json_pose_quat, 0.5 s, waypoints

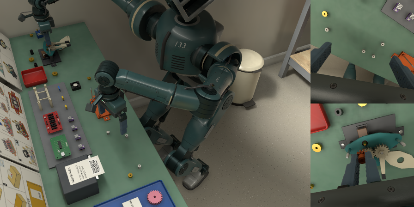R 414 -505 922, 0 0 -100, -29 -96 0, 13. L 508 134 991, 0 0 -100, 0 -100 0, 110. Base. Camera 899 772 1839, -47 -51 -72, -75 66 2
{"right": {"position": [0.414, -0.505, 0.922], "rotation": [0.001, -0.989, 0.148, -0.002], "gripper": 0.013}, "left": {"position": [0.508, 0.134, 0.991], "rotation": [0.000, 1.000, 0.000, 0.000], "gripper": 0.110}, "base": [0.000, 0.000, 0.000]}

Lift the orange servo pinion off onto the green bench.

{"right": {"position": [0.345, -0.418, 0.902], "rotation": [0.000, -0.989, 0.145, 0.002], "gripper": 0.008}, "left": {"position": [0.508, 0.134, 0.990], "rotation": [0.000, 1.000, 0.000, 0.001]}, "base": [-0.001, 0.000, 0.000]}
